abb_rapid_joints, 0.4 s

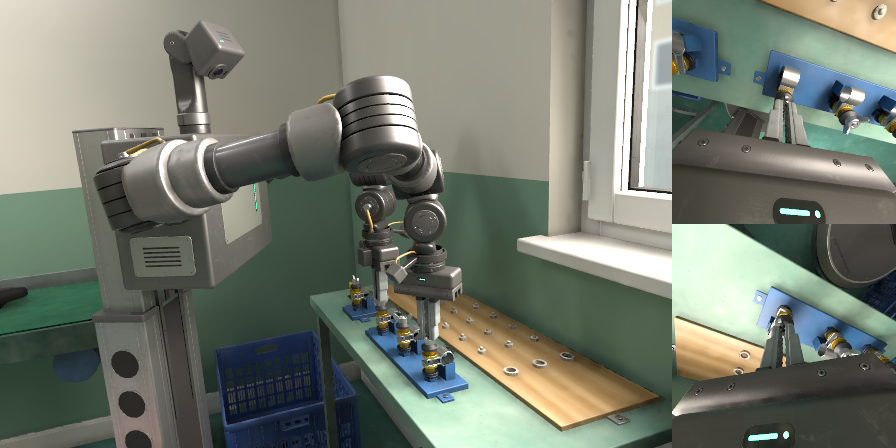R joints 103 12 -113 102 -68 8 113, 499 -99 96, 0 0 -100, -91 42 0, 6. L joints 109 10 -118 124 -60 2 50, 398 96 96, 0 0 -100, 50 -87 0, 6. Torso joints 676. Base. Camera 481 -899 455, -17 97 -19, 98 16 -7
T_ROB_R: MoveAbsJ [102.7,12.4,-112.6,101.8,-68.0,8.0,113.3], vmax, fine, tool0;
T_ROB_R: g_MoveTo 6.2;
T_ROB_L: MoveAbsJ [108.6,9.8,-118.0,124.0,-59.5,2.4,50.2], vmax, fine, tool0;
T_ROB_L: g_MoveTo 5.8;
Set_torso [676.1];
Set_base [0.0,0.0,0.0];

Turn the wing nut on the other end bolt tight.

T_ROB_R: MoveAbsJ [103.1,12.6,-112.3,102.2,-68.4,8.4,113.6], vmax, fine, tool0;
T_ROB_R: g_MoveTo 0.0;
T_ROB_L: MoveAbsJ [109.1,9.9,-117.6,124.2,-59.7,3.1,50.5], vmax, fine, tool0;
T_ROB_L: g_MoveTo 0.0;
